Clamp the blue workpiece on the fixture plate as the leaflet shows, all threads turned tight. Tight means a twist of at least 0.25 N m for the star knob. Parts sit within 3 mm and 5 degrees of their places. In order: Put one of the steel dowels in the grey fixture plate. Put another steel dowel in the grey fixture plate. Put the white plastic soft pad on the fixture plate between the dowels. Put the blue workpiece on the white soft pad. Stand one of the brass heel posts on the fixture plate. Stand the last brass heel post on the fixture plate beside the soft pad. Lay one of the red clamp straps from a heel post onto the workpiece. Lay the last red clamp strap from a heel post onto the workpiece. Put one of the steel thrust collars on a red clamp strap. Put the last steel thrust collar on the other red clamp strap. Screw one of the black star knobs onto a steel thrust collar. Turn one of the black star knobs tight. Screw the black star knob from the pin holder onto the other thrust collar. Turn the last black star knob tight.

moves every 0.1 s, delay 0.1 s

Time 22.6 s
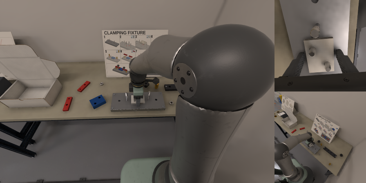C548 R499629348500600500504500400068e522520276

R498485500500499500500
R487478499500496500500
R474475499500492500500
R462480499500488500500
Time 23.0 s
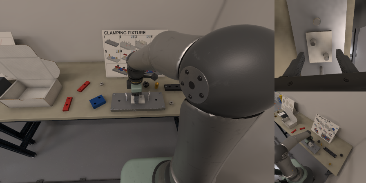C548 R496623348500600500507500400068e524519274

R455488499500487500506
R452494499499487500500
R452497499500487500500
R451498500500487500500
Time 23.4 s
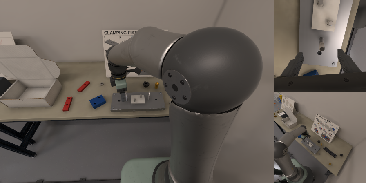C548 R475616347500600500528500404074e519520276

R451498499500487500506
R451500499500487500500
R452503499500487501500
R457508499500488501500e474512510
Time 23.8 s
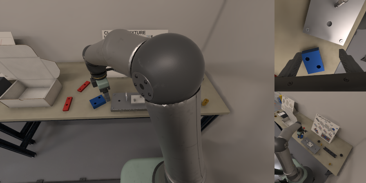C548 R453616347501600500546499411080e508524281

R465513499500490501500
R479515499500493500500
R493514501
R499508500500499501500
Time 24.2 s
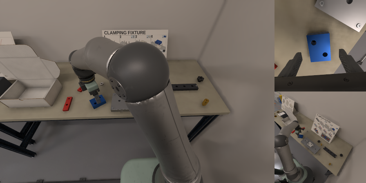C548 R441622347501600499558499418080e499529286

hold
hold
hold
R500505501500500500494
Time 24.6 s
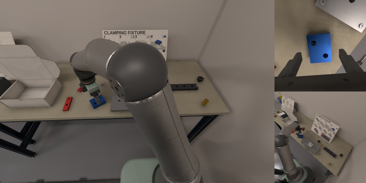C548 R441623347500600499558500419080e498529286

R500510501500500500488
R500517501
R501522500
R500519500
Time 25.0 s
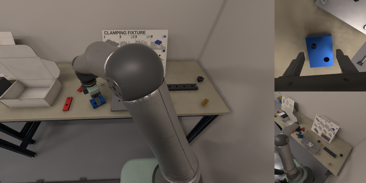C548 R441627347500600499558500419068e497530287

R500512500
R500506500
hold
hold
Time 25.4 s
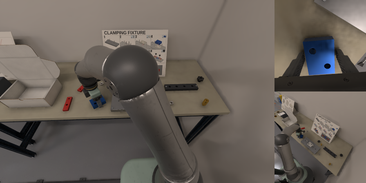C548 R441633347500600499558500419068e495532289

R500500500501500500478
hold
hold
hold
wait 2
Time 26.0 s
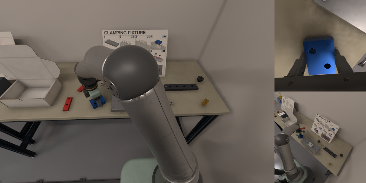C548 R441633347500600500558500419055e495532289

R500493500
R501485500
R507479500500502500500
R514477500499504500500
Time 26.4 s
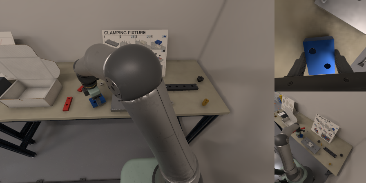C548 R441629347500600500558500418055e496531288

R525473500500507500500
R535471501500509500500
R541470501500510500500
R542472501500510500500
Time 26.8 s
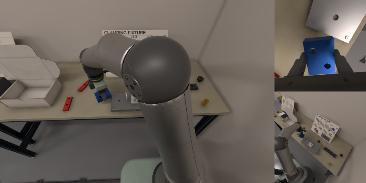C548 R452619347500600500550500413055e505526283

R541472500500510499500
R542472500499510499500
R542472501499510500500
R542473501500510500500
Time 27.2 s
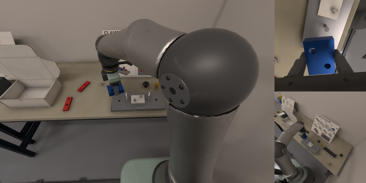C548 R473605347500600500534500406055e517520275

R543479501500510499500
R543487501500510499500
R538504500500510500500
R530522500500509500500
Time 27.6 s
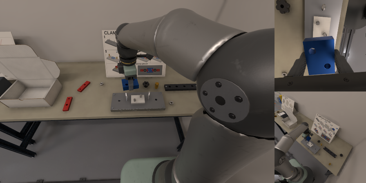C548 R491598348500600500519500402055e527518268

R519536501500509500500
R510540500500509500500
R504531500500506500500
R501519500500503500500
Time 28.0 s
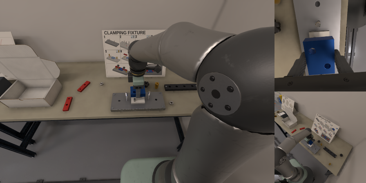C548 R499614348500600500505500400055e528518269

R499508500
R499502500
hold
hold
R500502500
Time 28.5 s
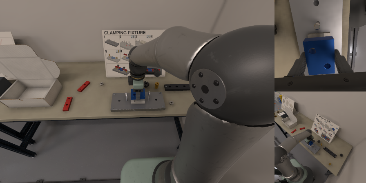C548 R499617348500600500504500400055e526519271

R500505500
R500507499
R500507499
R500509500
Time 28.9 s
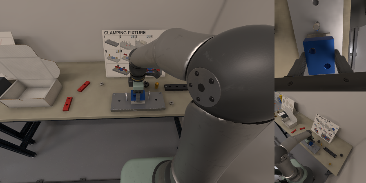C548 R499620348500600500504500400055e526519272

R501511500
R501510500
R500507500
hold
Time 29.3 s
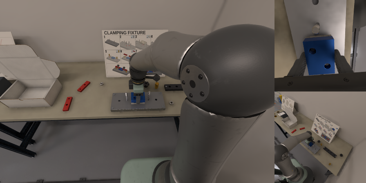C548 R499624348500600500504500400055e524519274

hold
hold
R500501500500500500512
hold
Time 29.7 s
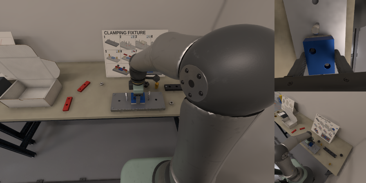C548 R499625348500600500504500400056e524519274

hold
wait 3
R500491500
R501481500
R505467500500498500500
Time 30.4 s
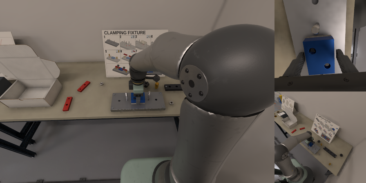C548 R499624348500600500504500400067e524519274

R513459500500496500500
R528462498500494500500
R541473498500493500497
R549486498500492500500
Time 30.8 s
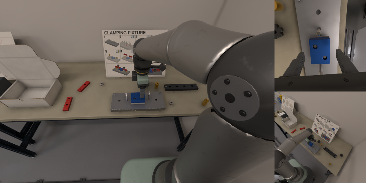C548 R505608347499600500510500400067e531518266

R553496497499492499495
R554501498500492499500
R554504498500492499496
R554505497500492500500
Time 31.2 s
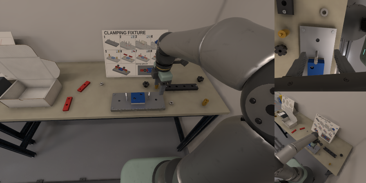C548 R525604346500600500520500402059e537517261

R554504498500492500500
R554504497500492499500
R554504497500492499497
R554504498500492499500
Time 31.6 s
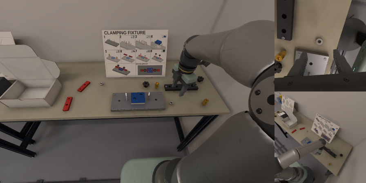C548 R549606345499600500532500405055e538517261

R554504498500492499495
R553505498500492500500
R552506498500492500500
R548509498500493499500e497505530
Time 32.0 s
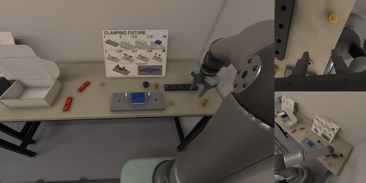C548 R576608344499600500545500411047e538518269

R540510498500494499500
R523511499
R509512499500499500500
R501508500
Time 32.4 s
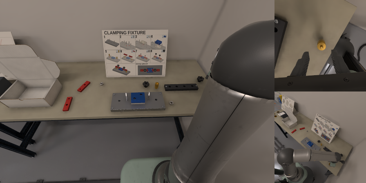C548 R593613343500600500553500415047e537520280

hold
hold
hold
R500503499500499500495
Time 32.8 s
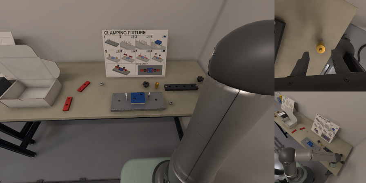C548 R593615343500600500553500415047e537520282

R500508499500499500488
R500515499
R499520499
R499522499
